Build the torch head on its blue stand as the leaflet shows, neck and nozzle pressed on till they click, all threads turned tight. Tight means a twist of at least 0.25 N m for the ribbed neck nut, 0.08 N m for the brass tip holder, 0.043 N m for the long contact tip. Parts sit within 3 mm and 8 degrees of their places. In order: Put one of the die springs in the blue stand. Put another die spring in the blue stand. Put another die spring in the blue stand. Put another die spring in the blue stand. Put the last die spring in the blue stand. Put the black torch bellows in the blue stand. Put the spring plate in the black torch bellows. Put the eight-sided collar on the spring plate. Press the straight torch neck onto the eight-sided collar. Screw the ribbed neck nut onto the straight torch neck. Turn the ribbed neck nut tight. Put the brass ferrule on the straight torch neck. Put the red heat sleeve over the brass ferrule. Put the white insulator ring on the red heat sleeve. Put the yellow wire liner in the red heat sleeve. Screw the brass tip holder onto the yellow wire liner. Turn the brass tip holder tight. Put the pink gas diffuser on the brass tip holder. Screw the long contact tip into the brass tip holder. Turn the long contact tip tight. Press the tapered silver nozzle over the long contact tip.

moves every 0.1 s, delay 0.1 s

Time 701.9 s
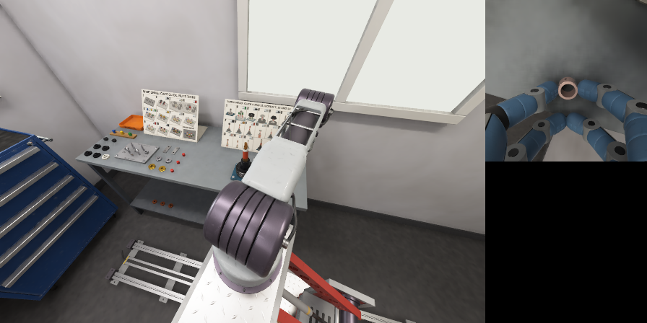C546 R598677443499600500488500599015t518487647i518518646m482507646r482493646e557565373

Rt500504498i500494498m500493498r500507498
Rt500508496i500488495m500487494r500513494
Rt500512495i500483493m500482491r500517491
Rt500511496
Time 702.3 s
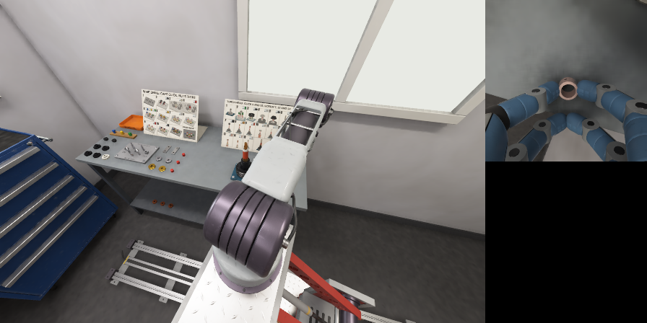C546 R598677443499600500488500599013t518488646i518517646m482506646r482494646e557565373

R500498500
R500489500m500484492
R499478499i500484494
R496465498500499500500
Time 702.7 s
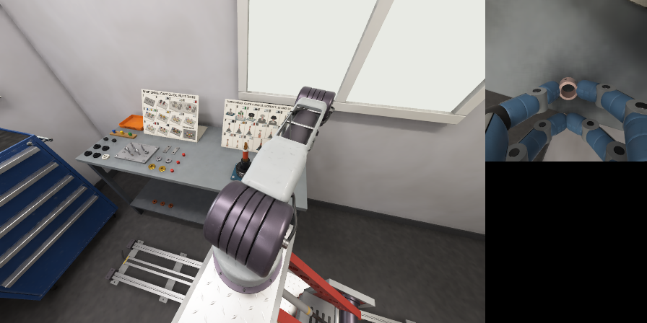C546 R598674443500600500488500599013t518488646i518517646m482505646r482495646e557564373

R491456496500496500500
R484452493500492500500
R477454489500489500500
R471457487499487500500
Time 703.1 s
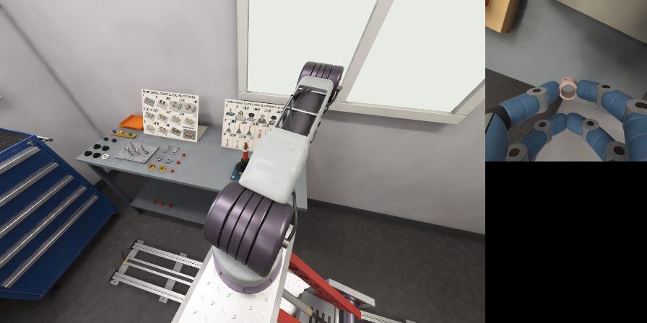C546 R594656441500600501481499598013t518488646i518517646m482505646r482495646e554546371

R466461485499486500500
R462466483499484500500
R459470481500483500500
R457474480500483500500
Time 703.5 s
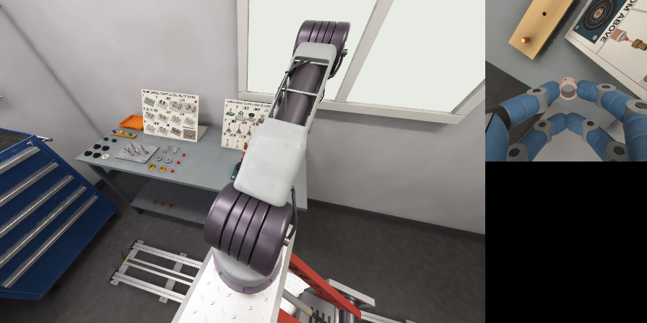C546 R579640435500600500460500591013t518488646i518517646m482505646r482495646e546524366

R455477480499482501500
R454480480499482501500
R454482479499482500500
R454482478500481500500
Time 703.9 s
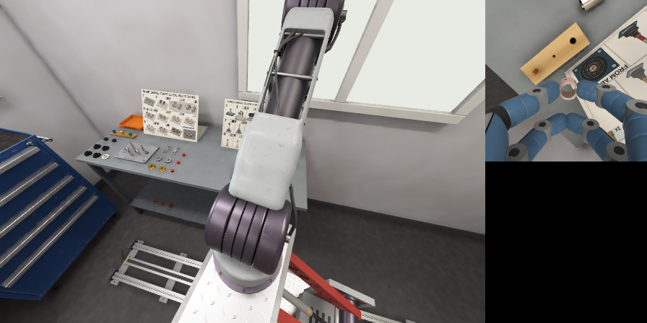C546 R558630425500600501435500576013t518488646i518517646m482505646r482495646e532504358

R453483479499481500500
R453483479499482500500
R453483479499482501500
R454482478500483501500
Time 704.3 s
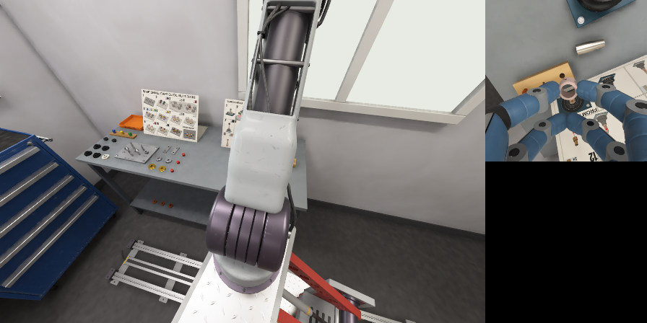C546 R540623417500600500419500558013t518488646i518517646m482505646r482495646e523495352

R453483479500484501500
R453483479500485500500
R455484479499486500500
R459486481499488500500
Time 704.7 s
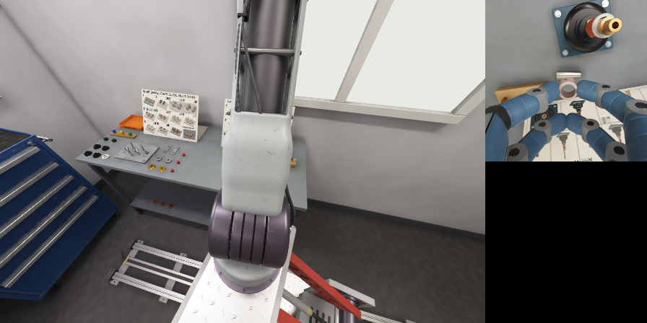C546 R521616409500600501408500538013t518488646i518517646m482505646r482495646e512486343

R465491484500491501500
R475500489500494501500
R485508494499496501500
R493508497499498500500
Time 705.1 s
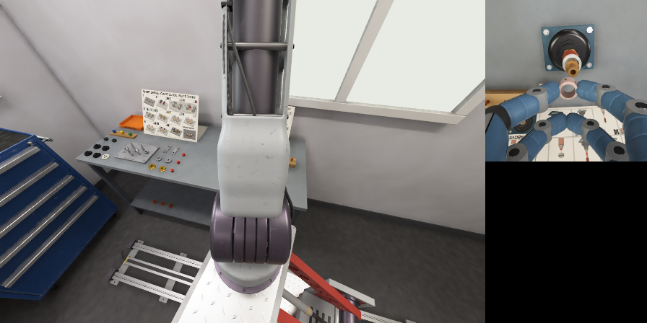C546 R508614403500600500404500527013t518488646i518517646m482505646r482495646e505482337

hold
hold
hold
R500501500
R500503500
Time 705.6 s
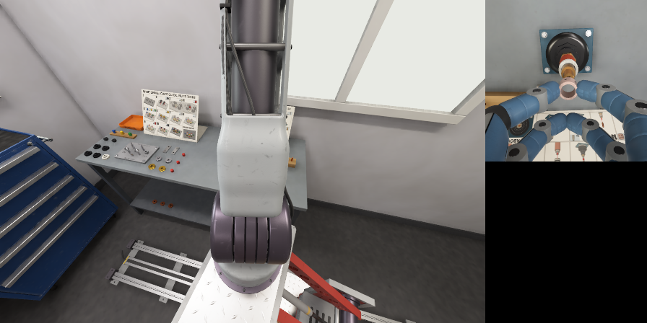C546 R507615402500600500403500526013t518488646i518517646m482505646r482495646e505482338

R499504499
R499505499
R499505500
R500505500
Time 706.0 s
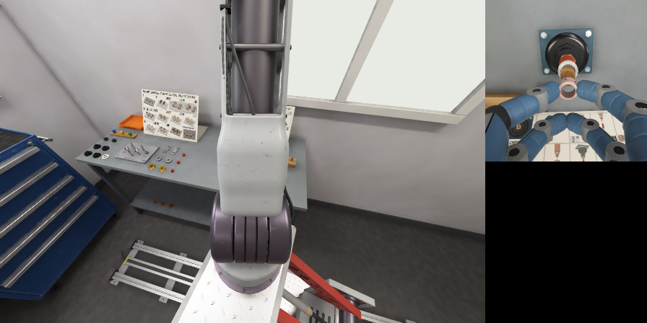C546 R506616402500600500403500526013t518488646i518517646m482505646r482495646e504483339

R500505500
R500505500
R500505500
R500505500t500511495i500485495
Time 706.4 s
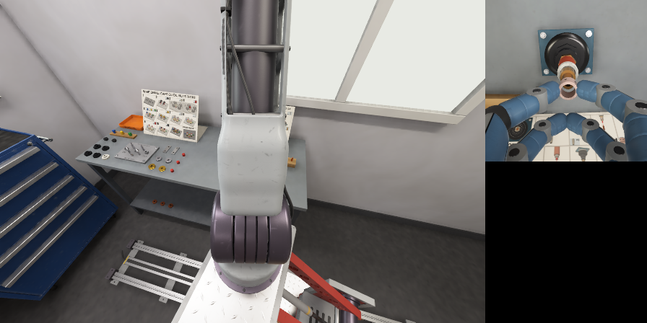C546 R506619402500600500403500526013t518488646i518517646m482505646r482495646e504484340

R500506500
R500506500
R500505500
R500505500
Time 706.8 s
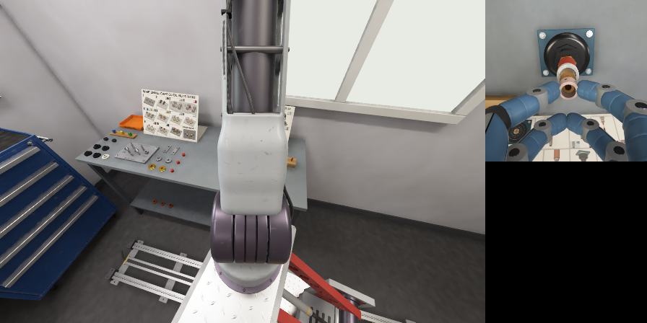C546 R506621402500600500403500526013t518488646i518517646m482505646r482495646e504485342

R500505500
R500505500
R500505500
hold
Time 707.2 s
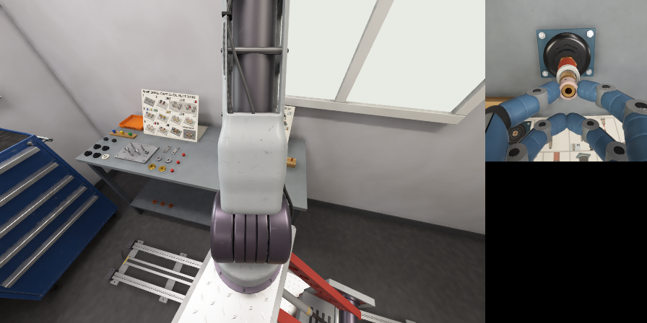C546 R506623402500600500403500526013t518488646i518517646m482505646r482495646e505486343

hold
hold
Rt500505497i500492497m500492496r500508496
Rt501500500i500499500m500499500r500501500
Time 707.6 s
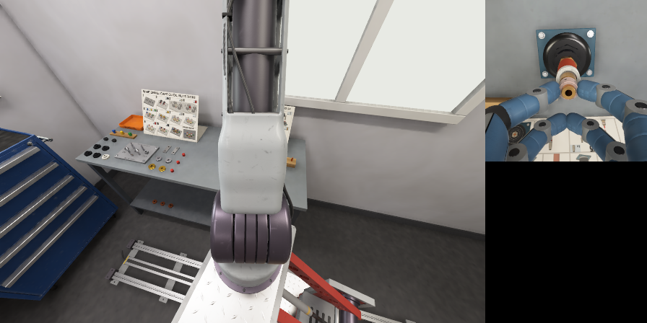C546 R506624402500600500403500526013t518488646i518517646m482505646r482495646e505486344

R500500500500501500500t500499500i500501500m500501500r500499500
hold
R500501500500501500500t499500500i500501500m500501500r500500499
R500500500500502500500t500499500r500499500
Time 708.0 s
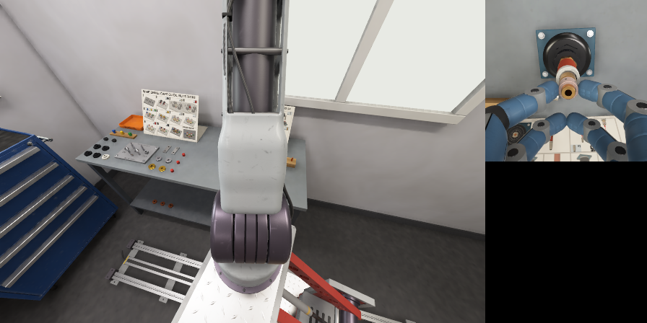C546 R506624402500600500404500527017t518486646i518519646m482507647r482493647e505486344

R500499500t500495500i500505500m500504500r500495500
R500496500t500490500i500508500m500512500r500488500
R500486500500499500500i500508500m500514500r500486500
R503478501500497500500t500497500i500504500
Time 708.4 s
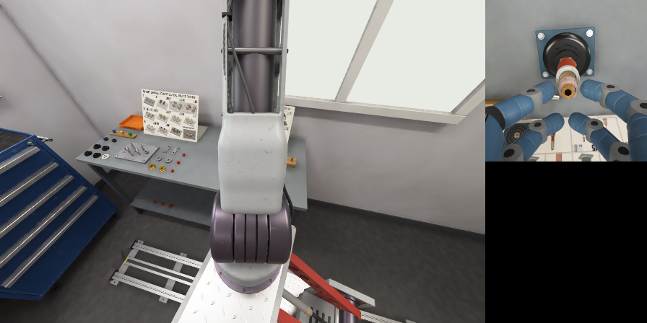C546 R506623402500600500404500528026t518481647i518523647m482512647r482488646e505486343

R517482505500496500500i500501500
R533494509500496500500i500499500
R543510512500496500500i500498500
R545523513500495500500i500497500
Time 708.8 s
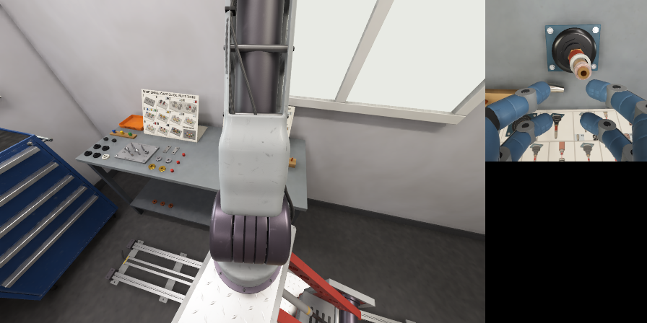C546 R513617404500600500403500523033t518478647i518527647m482522647r482478647e508484340

R546531514500494500500i500497500
R546531513500494500500i500497500
R546531513501493499500
R546530513501493499500
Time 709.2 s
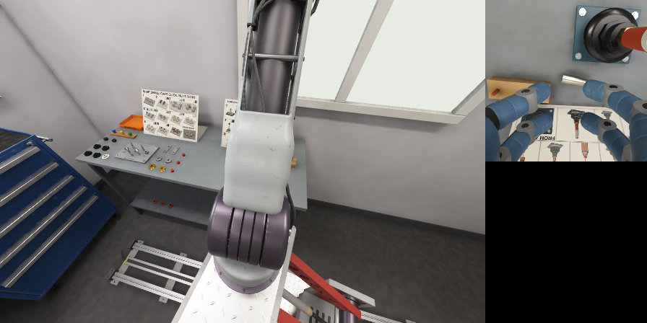C546 R535630410499600500401499514029t518478647i518523647m482522647r482477647e522495352

R546530513500493499500
R547530513500493499500
R546531513501494499500
R545530512501494499500
